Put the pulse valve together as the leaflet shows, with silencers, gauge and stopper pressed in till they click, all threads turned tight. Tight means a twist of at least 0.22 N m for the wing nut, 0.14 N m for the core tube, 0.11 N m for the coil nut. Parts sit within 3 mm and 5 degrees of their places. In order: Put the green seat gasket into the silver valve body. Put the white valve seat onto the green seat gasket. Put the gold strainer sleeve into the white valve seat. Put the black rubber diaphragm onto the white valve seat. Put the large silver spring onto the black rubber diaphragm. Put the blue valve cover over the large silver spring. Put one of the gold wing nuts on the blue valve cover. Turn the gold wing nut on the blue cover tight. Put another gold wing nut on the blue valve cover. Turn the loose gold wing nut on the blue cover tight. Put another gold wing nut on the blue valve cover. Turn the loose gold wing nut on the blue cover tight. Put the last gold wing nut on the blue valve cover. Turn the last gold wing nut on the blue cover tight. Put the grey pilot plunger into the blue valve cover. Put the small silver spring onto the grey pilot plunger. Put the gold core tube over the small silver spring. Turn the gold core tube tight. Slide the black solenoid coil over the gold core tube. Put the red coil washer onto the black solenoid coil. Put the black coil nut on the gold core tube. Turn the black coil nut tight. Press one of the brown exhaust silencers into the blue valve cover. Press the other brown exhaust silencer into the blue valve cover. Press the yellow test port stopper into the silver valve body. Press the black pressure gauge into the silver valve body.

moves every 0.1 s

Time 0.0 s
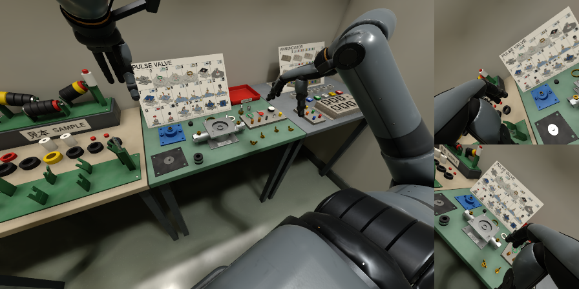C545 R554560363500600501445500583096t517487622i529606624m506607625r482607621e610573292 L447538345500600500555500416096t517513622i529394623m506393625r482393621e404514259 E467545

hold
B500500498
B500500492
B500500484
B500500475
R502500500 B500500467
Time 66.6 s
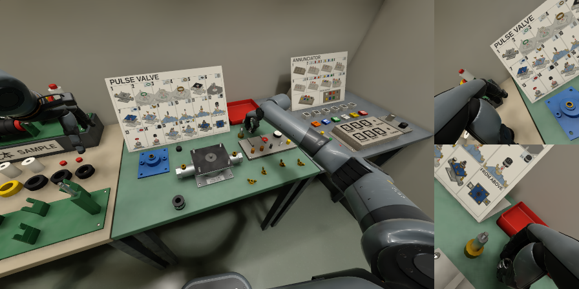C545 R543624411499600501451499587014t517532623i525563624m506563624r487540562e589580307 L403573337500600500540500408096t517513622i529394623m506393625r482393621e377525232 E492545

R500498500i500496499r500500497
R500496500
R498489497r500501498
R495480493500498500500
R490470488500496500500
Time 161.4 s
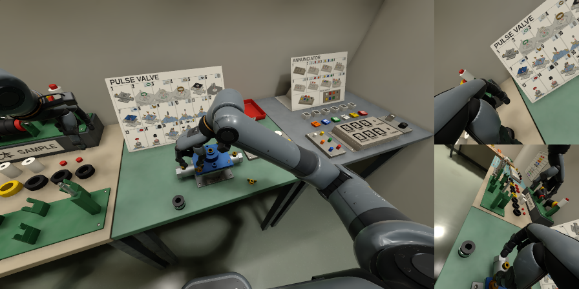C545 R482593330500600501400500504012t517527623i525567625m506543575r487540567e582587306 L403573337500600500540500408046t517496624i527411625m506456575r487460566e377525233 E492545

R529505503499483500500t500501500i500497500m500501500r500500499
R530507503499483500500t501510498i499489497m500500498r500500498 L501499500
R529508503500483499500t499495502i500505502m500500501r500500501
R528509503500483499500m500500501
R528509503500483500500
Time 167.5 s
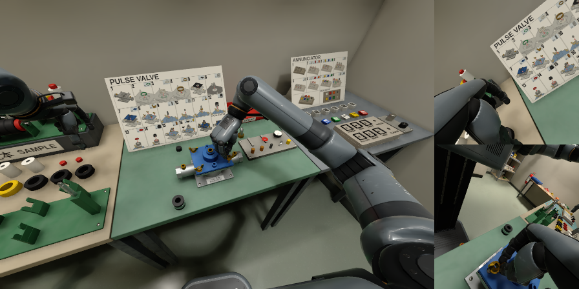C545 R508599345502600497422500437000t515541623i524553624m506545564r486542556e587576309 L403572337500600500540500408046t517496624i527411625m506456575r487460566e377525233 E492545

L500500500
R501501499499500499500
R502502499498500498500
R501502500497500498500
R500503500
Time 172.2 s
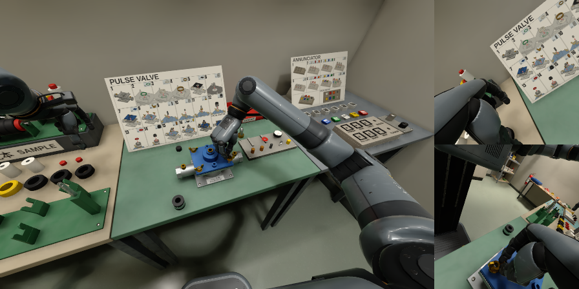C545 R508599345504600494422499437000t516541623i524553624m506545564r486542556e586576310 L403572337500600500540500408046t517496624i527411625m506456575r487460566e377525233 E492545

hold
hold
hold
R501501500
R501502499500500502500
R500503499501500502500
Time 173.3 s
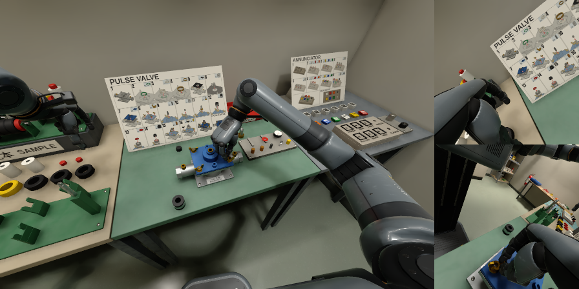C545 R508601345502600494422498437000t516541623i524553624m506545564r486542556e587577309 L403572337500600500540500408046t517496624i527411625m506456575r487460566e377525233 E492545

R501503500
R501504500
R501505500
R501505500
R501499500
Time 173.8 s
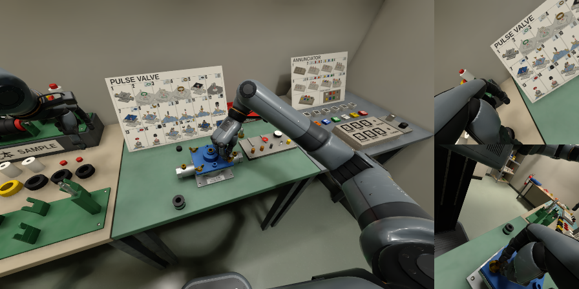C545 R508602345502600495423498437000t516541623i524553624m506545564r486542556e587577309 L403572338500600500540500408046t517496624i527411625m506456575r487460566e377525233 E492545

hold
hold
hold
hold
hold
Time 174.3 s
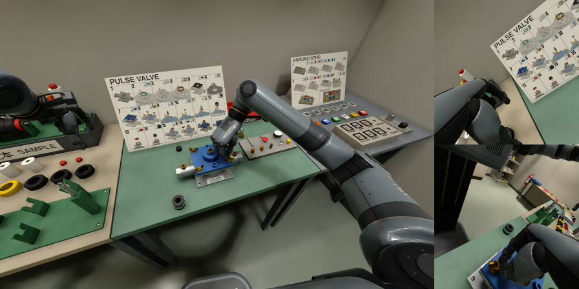C545 R508601345502600494422498437000t516541623i524553624m506545564r486542556e587577309 L403572337500600500540500408046t517496624i527411625m506456575r487460566e377525233 E492545

R501495500
R501490499
R500492499
hold
R500499500
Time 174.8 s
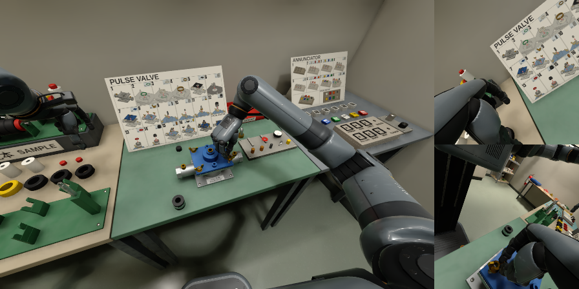C545 R508599345502600494423498437000t516540623i524553624m506545564r486542556e587576309 L403572337500600500540500408046t517496624i527411625m506456575r487460566e377525233 E492545

hold
hold
R500501501499500499500
R500503501
R500504500499500499500
R500504500
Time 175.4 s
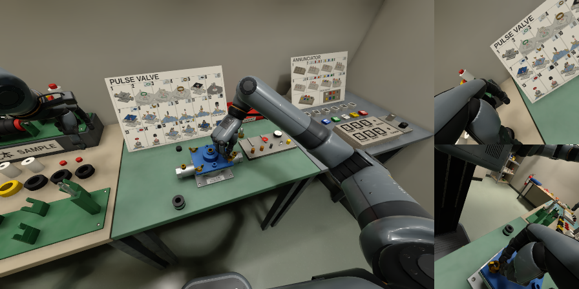C545 R508600345503600493422498437000t516540623i524553624m506545564r486542556e587576310 L403572337500600500540500408046t517496624i527411625m506456575r487460566e377525233 E492545

R500503500
R500502500
R500502500
R500503500
R500504500
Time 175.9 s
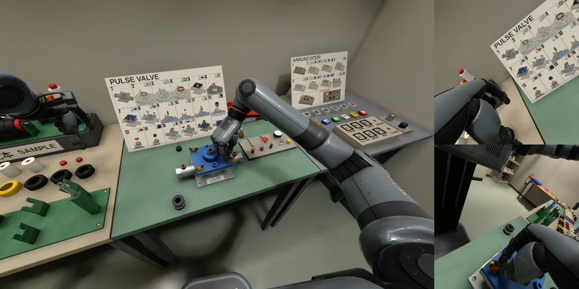C545 R508601345503600493422498437000t516541623i524553624m506545564r486542556e586577310 L403572337500600500540500408046t517496624i527411625m506456575r487460566e377525233 E492545

R500504499
R501504499
R501500500
hold
hold
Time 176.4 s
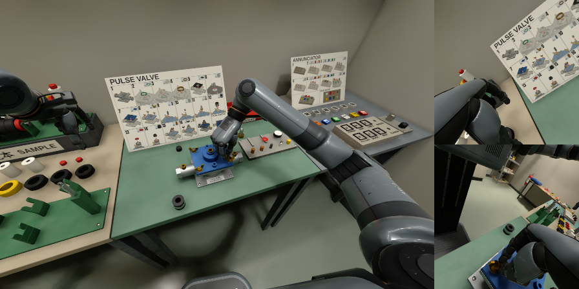C545 R508601345503600493422498437000t516541623i524553624m506545564r486542556e586577310 L403572337500600500540500408046t517496624i527411625m506456575r487460566e377525233 E492545

hold
hold
hold
R500495500
R500490499
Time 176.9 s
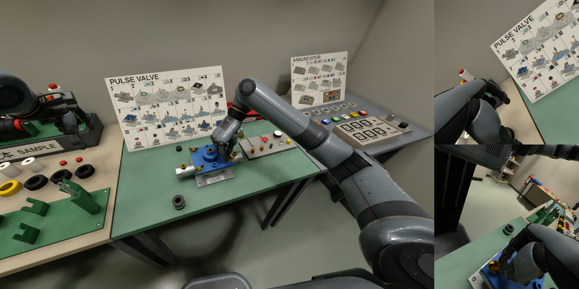C545 R508600345504600493422498437000t516540623i524553624m506545564r486542556e586576310 L403572337500600500540500408046t517496624i527411625m506456575r487460566e377525233 E492545

R500492499
hold
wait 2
R500501500
R500503500500500501500
R499504500501500502500
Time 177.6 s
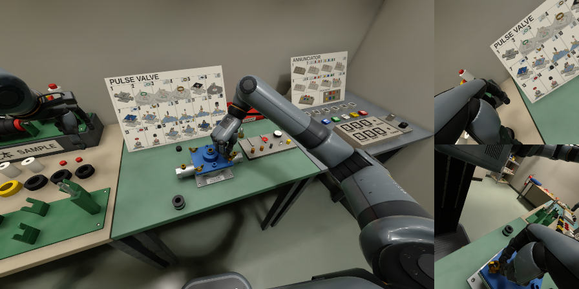C545 R508599345503600493422498437000t516540623i524553624m506545564r486542556e586576310 L403572337500600500540500408046t517496624i527411625m506456575r487460566e377525233 E492545

R500504500
R500503500
R500503500
R500503500
hold
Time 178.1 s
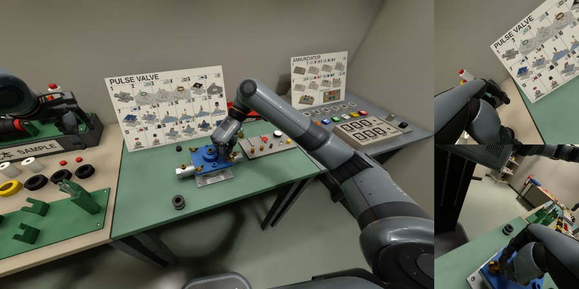C545 R508601345502600494422497437000t516540623i524553624m506545564r486542556e587577309 L403572337500600500540500408046t517496624i527411625m506456575r487460566e377525233 E492545

R500503500i499486494
R500504500
R501505500
R500503500
hold
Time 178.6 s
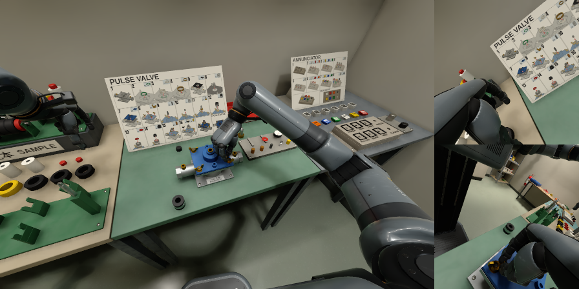C545 R508603345502600494423497437000t516540623i524553624m506545564r486542556e587578309 L403572337500600500540500408046t517496624i527411625m506456575r487460566e377525233 E492545

hold
R500500499t504510497i499489495
R500500499500501500500t502504499i500496498
R501500500500504500500t500499500i500501500
R503500500502507500500i500502500
R504500500503509500500t500498500i500502500
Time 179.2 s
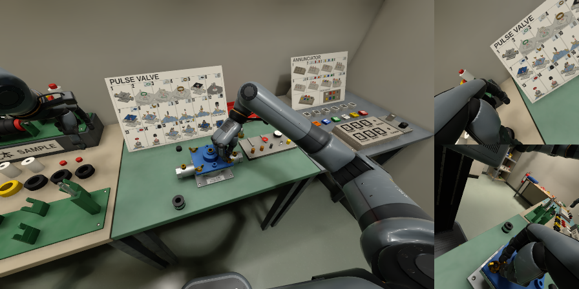C545 R508603345501600495419498441000t516539623i524555625m506545564r486542556e589578308 L403572337500600500540500408046t517496624i527411625m506456575r487460566e377525233 E492545

R505500500502510500500t501497500i500502500
R505500500502509500500t501493500i500504500m500500501r500500501
R506500499502509501500t502485501i501511500m500499505r500499505
R506499499502509501500t502480500i501516499m500500506r500497506
R505499499502509500500i501512500m500500506r500498507
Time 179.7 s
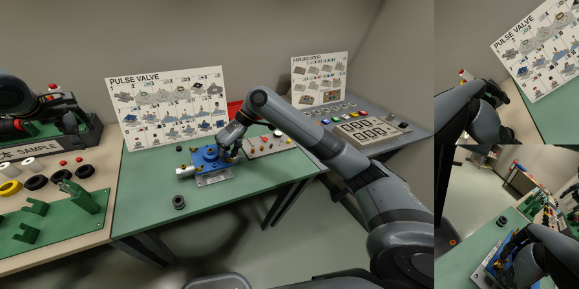C545 R511603345500600499410499456012t517526623i525566625m506544568r487541561e595579303 L403572337500600500540500408046t517496624i527411625m506456575r487460566e377525233 E492545

R504499499502510500500t500494500i500505500m500500506r500499505
R504499498502509500500t500501501m500499505r500500504
R503499499502505500500
Ri500499500m500500502
Rm500500501
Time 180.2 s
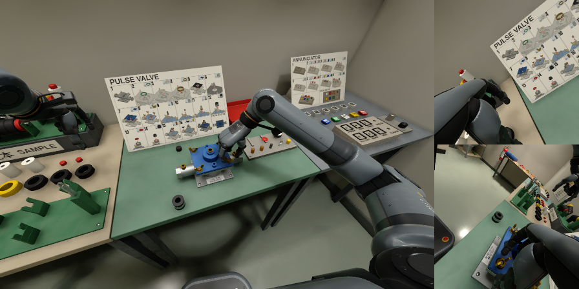C545 R512602345500600502406501467019t517522624i526571625m506544575r487540566e599579300 L403572337500600500540500408046t517496624i527411625m506456575r487460566e377525233 E492545

R500500500
R500500500
R500500505
R501500510
R503500513
R506500515
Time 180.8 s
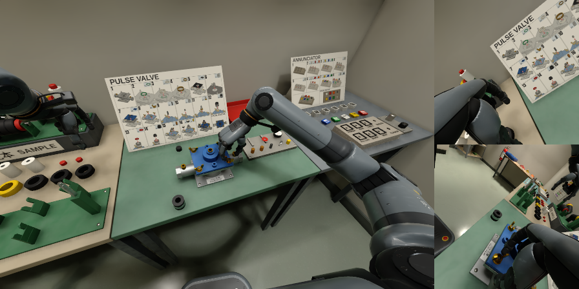C545 R513602348500600502406501467020t517522624i526572625m506544575r487540566e597579301 L403572338500600500540500408046t517496624i527411625m506456575r487460566e377525233 E492545

R513500513i500498500
R520500508
R521501497i499495500
R517501486i499493500
R507501479499500500500i499493500
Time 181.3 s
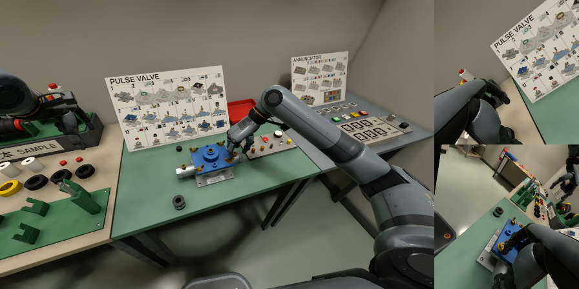C545 R520602349500600502406500467020t517522624i526573625m506544575r487540566e602578297 L403573337500600500540500408046t517496624i527411625m506456575r487460566e377525232 E492545

R497501477i499494499
R486501483
R479501493i500503500
R479501505i500505501
R483501514i501507501
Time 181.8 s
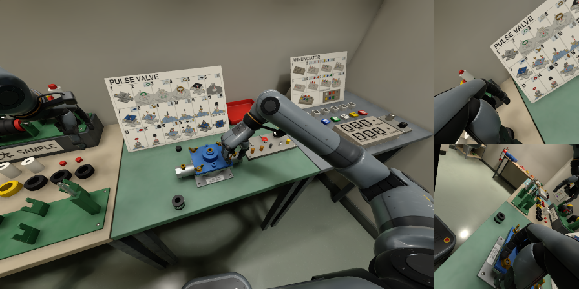C545 R514603343500600501406500467016t517522624i525565624m506544575r487540566e600579299 L403572337500600500540500408046t517496624i527411625m506456575r487460566e377525233 E492545

R493500520i501507501 L499500500
R504500522i500506501
R515500517i500503500
R522500508 L501500501
R522500496i500497499
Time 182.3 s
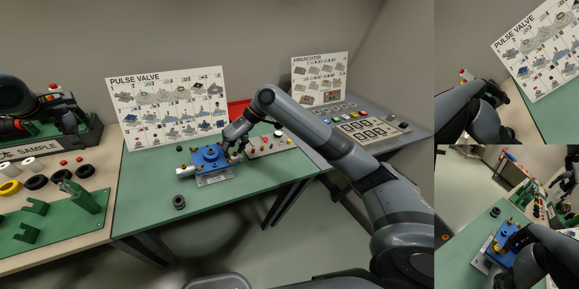C545 R517603351499600501406500467022t517522624i526577626m506544575r487540566e598578301 L403573337500600500540500408046t517496624i527411625m506456575r487460566e377525233 E492545

R518500486i499493499
R509501478i499492499
R498501476i499493500
R487501480i500496500 L501499499
R480501490 L500500499
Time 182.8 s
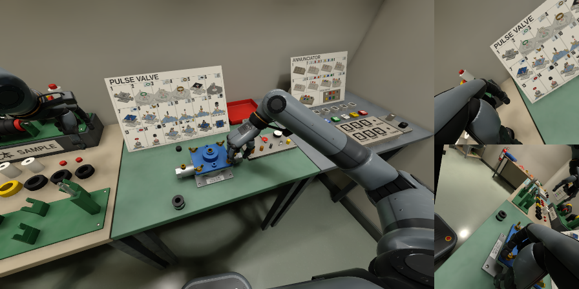C545 R518603343499600502405500468016t517522624i525566624m506544575r487540566e602579296 L403572338500600500540500408046t517496624i527411625m506456575r487460566e376525233 E492545

R478501503i500503501
R482501514i500505501
R492500520i501506501
R503500522i501506501 L499500500
R514500517i500503500
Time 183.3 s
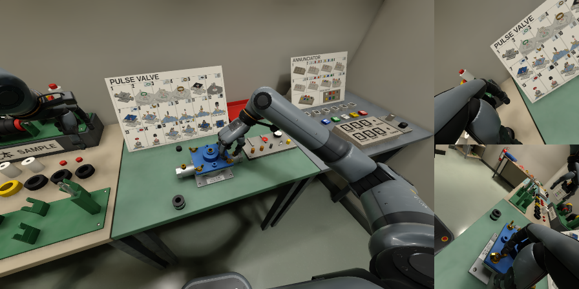C545 R513603349500600501406500467020t517522624i526573625m506544575r487540566e596579302 L403572337500600500540500408046t517496624i527411625m506456575r487460566e377525233 E492545

R522500509e510494495 L501500501
R523501497i500497499e516495489
R518501487i499494499
R509501479i499493499
R499501476i499494499
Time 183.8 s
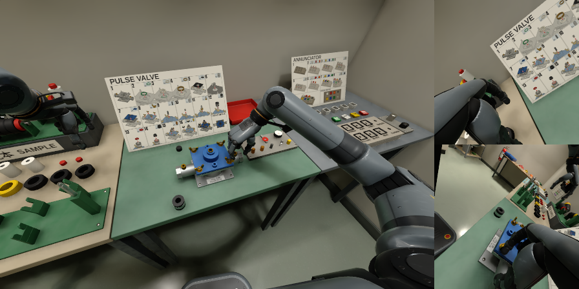C545 R521603347499600502405500468020t517522624i526572625m506544575r487540566e603577296 L403572337500600500540500408046t517496624i527411625m506456575r487460566e377525232 E492545

R489501480i500496500
R481501489
R478501502i500503501
R481501512i500505501
R491500519i500506501
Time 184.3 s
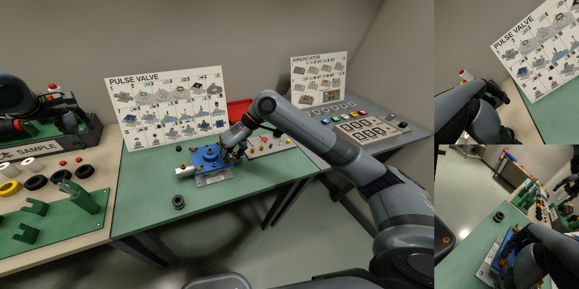C545 R513603345500600501406500467016t517522624i525566624m506544575r487540566e599579300 L403572338500600500540500408046t517496624i527411625m506456575r487460566e377525233 E492545

R501500522i500506501 L499500500
R512500517 L500500500
R521500509
R523501498
R520501488i499495499
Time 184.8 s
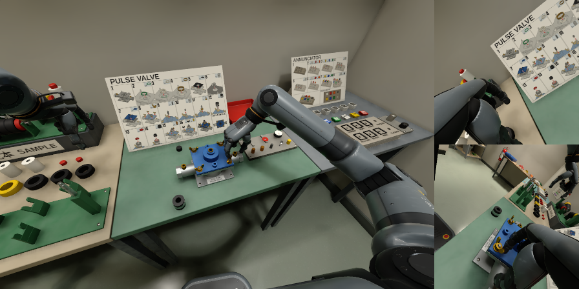C545 R518603351499600501405500467022t517522624i526576626m506544575r487540566e600578300 L403572337500600500540500408046t517496624i527411625m506456575r487460566e377525233 E492545

R511501480i499493499
R501501477
R489501480i500496499
R481501487
R478500500i500503501
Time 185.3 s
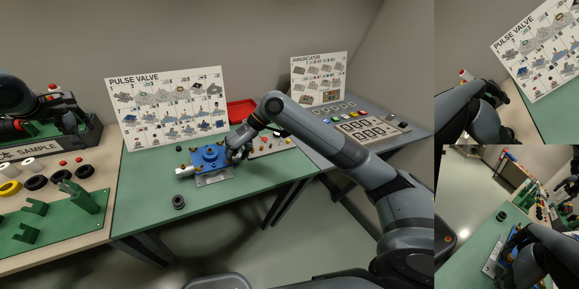C545 R517603343500600501405500467016t517522624i525565623m506544575r487540566e602579297 L403572337500600500540500408046t517496624i527411625m506456575r487460566e376525233 E492545

R480501511i500505501
R490501518i500506501
R500500520i500506501
R508500516
R512500509
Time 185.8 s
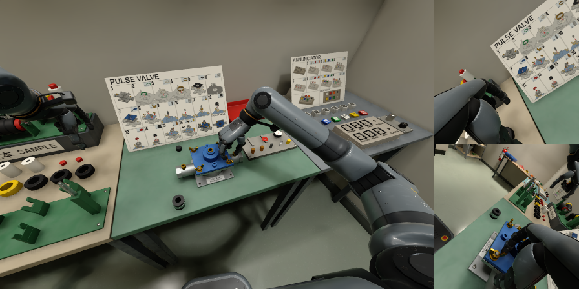C545 R513603350500600501406500467021t517522624i526574625m506544575r487540566e597579302 L403572337500600500540500408046t517496624i527411625m506456575r487460566e377525233 E492545

R510500504
R506500501i499495500
Ri499493499
Ri499492499
Ri499490499
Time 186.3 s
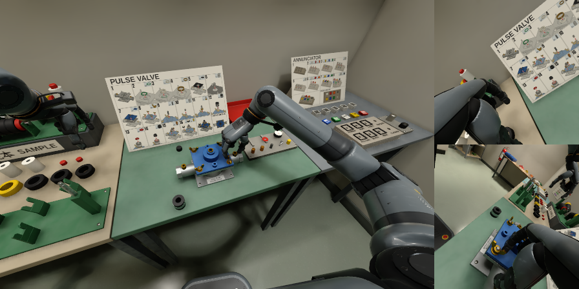C545 R515603351499600501406500467022t517522624i526576626m506544575r487540566e598578301 L403572337500600500540500408046t517496624i527411625m506456575r487460566e377525233 E492545

Ri499490499
Ri499489498
Ri499489498
R503501500i499489498
R506501500i499489498
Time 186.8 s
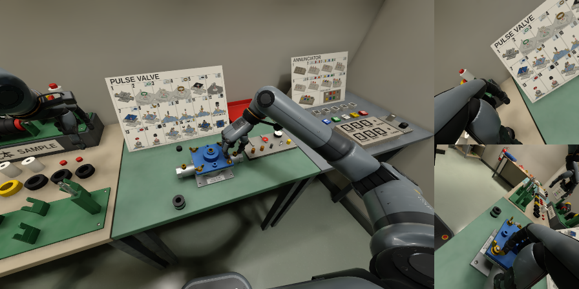C545 R515603351499600501406500467020t517522624i526574625m506544575r487540566e598578301 L403572337500600500540500408046t517496624i527411625m506456575r487460566e377525233 E492545

R508501499i499488498
R510501498i499488497
R512501497i499487497 L502499500
R513501496i499485497
R513501495i498483497
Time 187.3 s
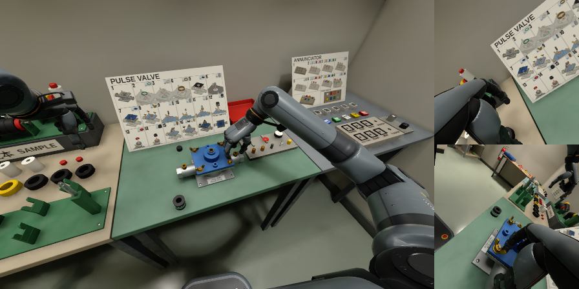C545 R518603350499600502405499468022t517522624i526577626m506544575r487540566e601578299 L403573337500600500540499408046t517496624i527411625m506456575r487460566e378525232 E492545

R513501494i498481496 L504498499
R513501494i498479496
Ri498477495
R512502493i498475494
Ri498473494 L505497498
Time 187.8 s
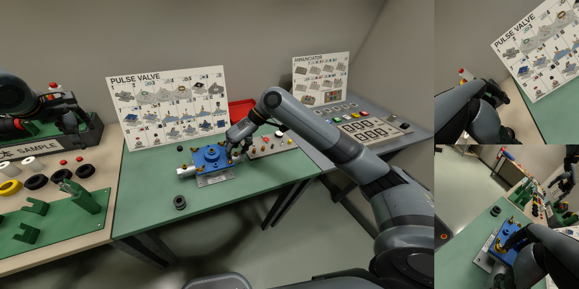C545 R519603350498600502405499469023t517522624i526579626m506544575r487540566e602578298 L403573337500600499540499408046t517496624i527411625m506456575r487460566e378525232 E492545

Ri498472493
Ri497471492
Ri497470492
Ri497469491
Ri497469491
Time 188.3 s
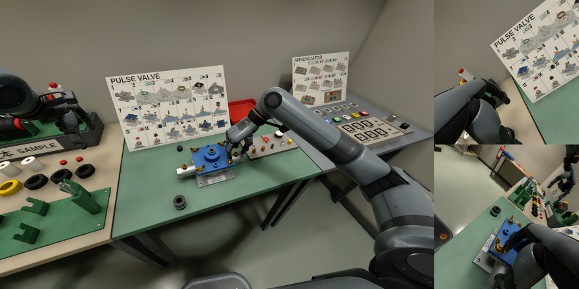C545 R519603350498600502405499470022t517522624i526576625m506544575r487540566e602578297 L404573338500600499540499408046t517496624i527411625m506456575r487460566e378525233 E492545

Ri497468490 L504497497
R514501493i497468490
R516501492i497468489
R516502492i497467489
Ri497466488 L506496497
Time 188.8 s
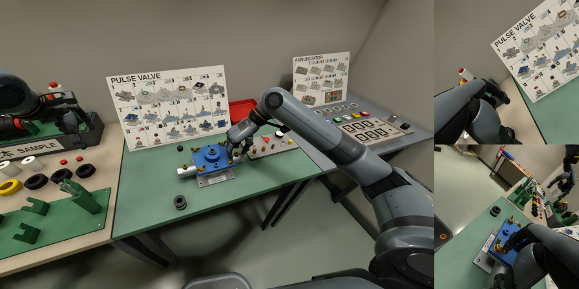C545 R520603349498600502405499470021t517522624i526575625m506544575r487540566e603578297 L404573337501600499540499408046t517496624i527411625m506456575r487460566e379525232 E492545

R516501492
Ri497465488 L507496497
hold
Ri497465487
R516502492
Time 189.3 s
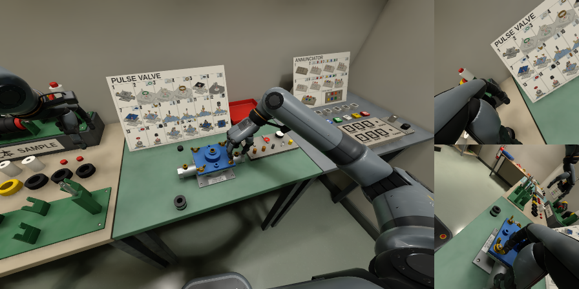C545 R520603349498600502405499470021t517522624i526575625m506544575r487540566e604578296 L404573337501600499540499408046t517496624i527411625m506456575r487460566e379525232 E492545

hold
R515502492
R509502495
R502501498
R500501500 L506496498
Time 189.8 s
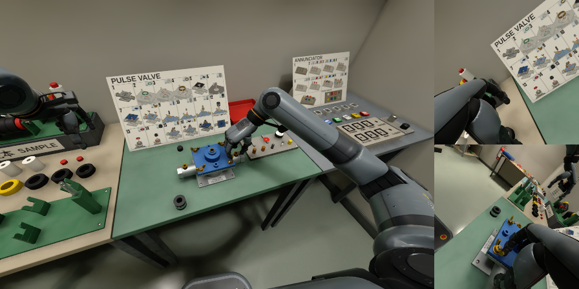C545 R517603350499600501405499469018t517522624i525568624m506544575r487540566e601578299 L404573338500600500540499408046t517496624i527411625m506456575r487460566e378525233 E492545

R500500502
R501497504i498475489 L502499500
R502494503i498480491 L501499499
R502490501i499487494 L501499498
R499488499i501517508
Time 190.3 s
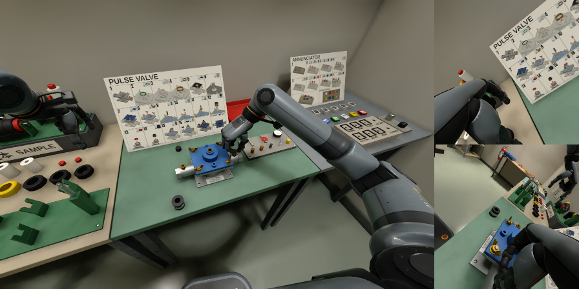C545 R515601352500600501405500468005t517522624i523543614m506544575r487540566e597578302 L403572338500600500540500408046t517496624i527411625m506456575r487460566e376525233 E492545

R497487499i502525510 L498500498
R497488500500499500500i502523508 L497501499
R498493500i501513503 L498500499
R500498500
L501499500
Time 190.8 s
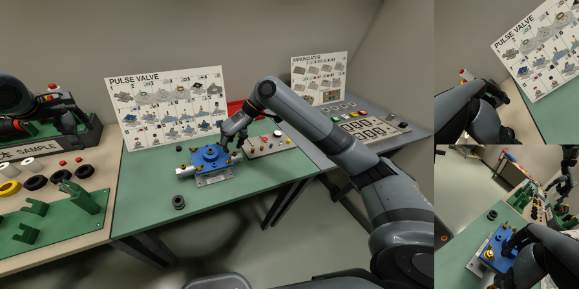C545 R514597351500600501406500467018t517522624i526570625m506544575r487540566e596576303 L402572337500600500540500408046t517496624i527411625m506456575r487460566e377525232 E492545

R501500500 L501500501
R501500500 L501500501
R503499501500501500500t500503499i500498500 L503500500500501500500
R511497505500506500500t500506499i500497500 L510501492502505500500
R520495510500511500500t500512498i499491498m500500498r500501498 L517503484504509501500
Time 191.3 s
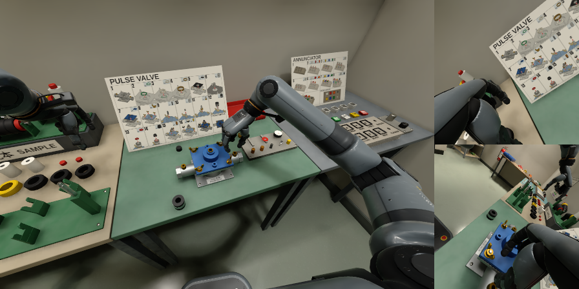C545 R516596352500600501405500470015t517524623i525569625m506544575r487540566e598576302 L405573336500600501537501407046t517496624i527411625m506456575r487460566e377525231 E492545

R529499514500515500500t500501500i500498500m500501500r500500501e518493487 L522503478505512501500
R534506517500518500500t500507498i499492498m500500498r500500499 L525503476505514500500
R536510520500519500500t499495501i500504501m500500501r500500501 L526504476506515500500
R536512520500518500500 L526505476506515501500
R536513520501518500500 L525505475505515501500
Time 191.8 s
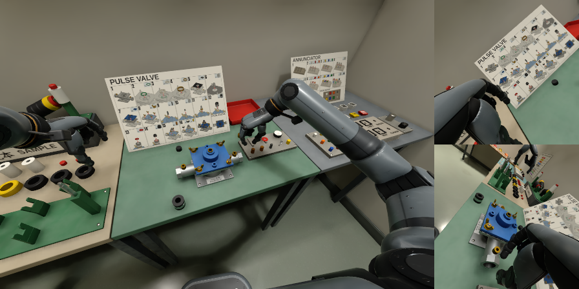C545 R533600362500600501400500502011t517527623i525566624m506544574r487540566e607574294 L417575325499599511512511401046t517496624i527411625m506456575r487460566e382519215 E492545

R535513519501518500500 L524504476505515500500
R536512519500518500500 L522503479505513500500
R536512520500518500500 L518502483504511500500
R536513520500518500500 L510501491
R534513519500518500500 L503501498
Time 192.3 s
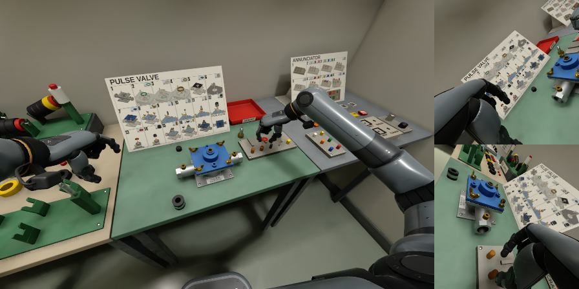C545 R552606373499600501406499535014t516525624i525568625m506544575r487540566e612574287 L428576315501598519491519402046t517496624i527411625m506456575r487460566e388516203 E492545

R530511517501516499500 L500501501500501499500
R525509513501513499500
R514504507 L499500500500500500500
R505501502500502500500
hold
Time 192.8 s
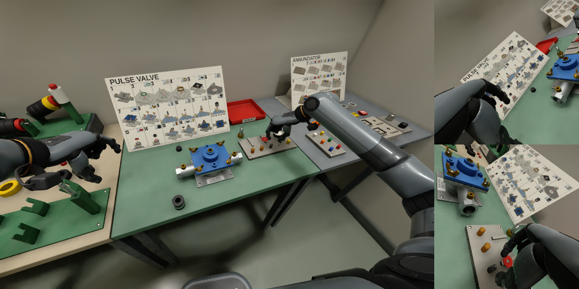C545 R563610379500600502414499551014t516525624i525568625m506544575r487540566e614574285 L428576315502598519491519402046t517496624i527411625m506456575r487460566e388516203 E492545

R499500500
hold
hold
R499500500
hold
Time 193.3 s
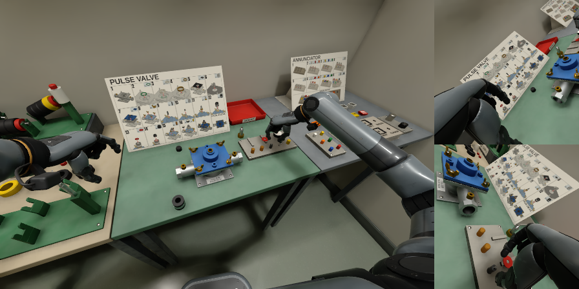C545 R562610379500600502414499551014t516525624i525568625m506544575r487540566e614574285 L428576315502598519491519402046t517496624i527411625m506456575r487460566e388516203 E492545

hold
hold
R499507499
R498514499499500500500
R498518500
R499518501
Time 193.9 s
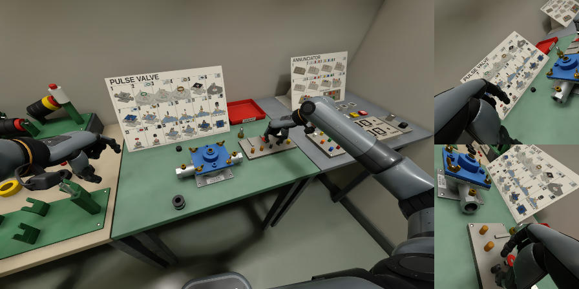C545 R562615379500600501414499551014t516525624i525568625m506544575r487540566e613576285 L428576315502598519491519402046t517496624i527411625m506456575r487460566e388516203 E492545

R500516500
R500511499
R500506499
hold
hold
